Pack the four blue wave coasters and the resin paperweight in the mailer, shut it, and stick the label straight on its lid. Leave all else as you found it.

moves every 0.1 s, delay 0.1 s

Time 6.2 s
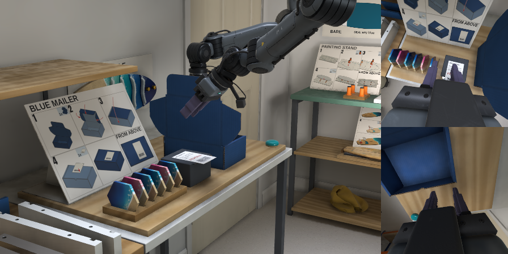C515 R502611714497600495417500556041e587533730 L494590621436573524545511589035e572508541

B513500508
hold
hold
hold
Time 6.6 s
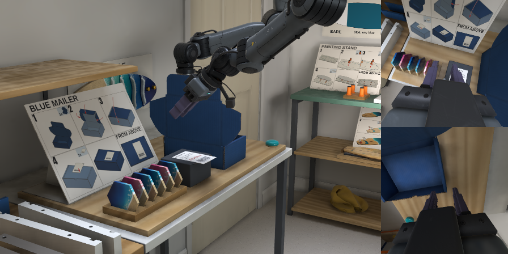C515 R494611713497600494415500553041e578533732 L489590620435573522543511590035e569508542

hold
hold
hold
R499513500501500499497
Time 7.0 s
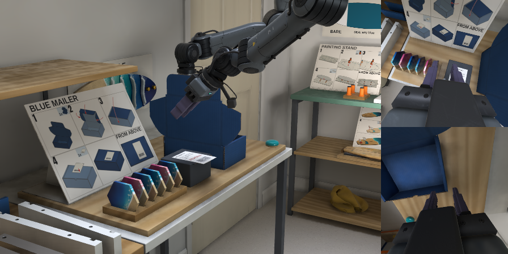C515 R495611713497600494415500553041e578533732 L489590620435573522543511590035e569508542

R497527500502500499487
R497533500
R499533499500500500486
R501529500
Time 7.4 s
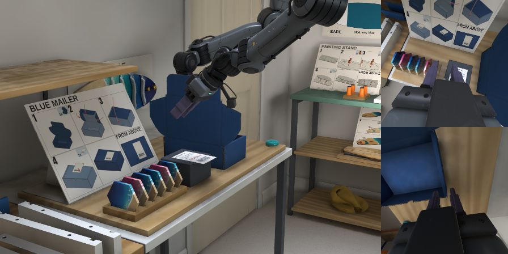C515 R493621713498600496415500553028e573531734 L489590620435573522543511590035e569508542

R500522500
R499512500
hold
hold
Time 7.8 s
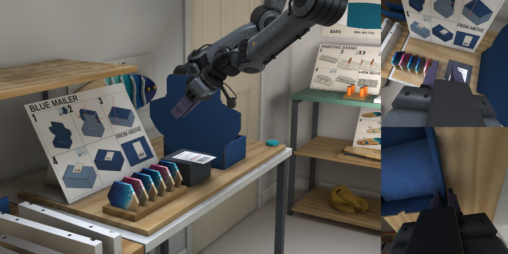C515 R493631713498600496415500553020e568530733 L489590620435573522543511590035e569508542

R501499500500500500480
hold
R500500500
hold
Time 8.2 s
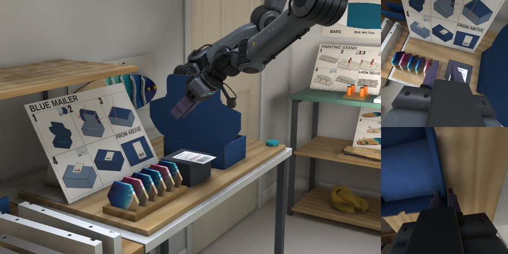C515 R494631713498600496415500553020e568530733 L489590620435573522543511590035e569508542

hold
hold
hold
hold
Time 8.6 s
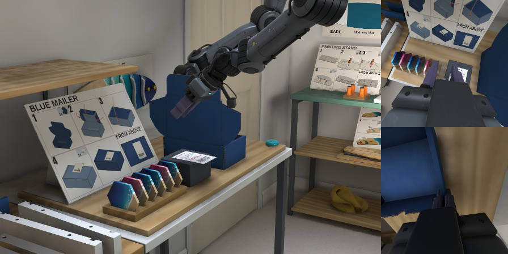C515 R493631713498600496415500553009e568530733 L489590620435573522543511590035e569508542

R508499502500507500500
R517498505500514500500
R528499505500520500500
R533499506500525500500
